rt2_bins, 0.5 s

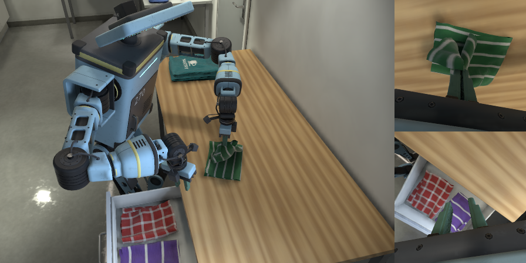R 393 -337 981, 7 12 -99, 98 -17 5, 31. L 469 4 924, 0 1 -100, -14 99 1, 2. Base. Camera 689 -1074 1893, -24 73 -64, 95 31 0

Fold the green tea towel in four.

0 128 128 128 128 128 128 183 129 100 95 129 127 126 249 128 128 128
